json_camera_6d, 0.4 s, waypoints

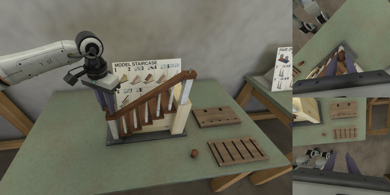R 412 74 336, 0 73 68, 99 7 -7, 38. L -154 47 531, 0 73 68, -90 -30 33, 29. Base. Head 6 43. Camera 1361, 0 -73 -68
{"right": {"position": [0.412, 0.074, 0.336], "rotation": [0.101, -0.676, 0.730, 0.995, 0.068, -0.074], "gripper": 0.038}, "left": {"position": [-0.154, 0.047, 0.531], "rotation": [-0.445, 0.610, -0.655, -0.896, -0.303, 0.326], "gripper": 0.029}, "base": [0.000, 0.000, 0.000], "head": [0.106, 0.752]}

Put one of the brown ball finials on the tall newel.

{"right": {"position": [0.412, 0.074, 0.335], "rotation": [0.111, -0.678, 0.727, 0.994, 0.072, -0.085], "gripper": 0.038}, "left": {"position": [-0.155, 0.048, 0.533], "rotation": [-0.671, 0.505, -0.543, -0.741, -0.457, 0.491], "gripper": 0.039}, "base": [0.001, 0.000, 0.000], "head": [0.105, 0.755]}
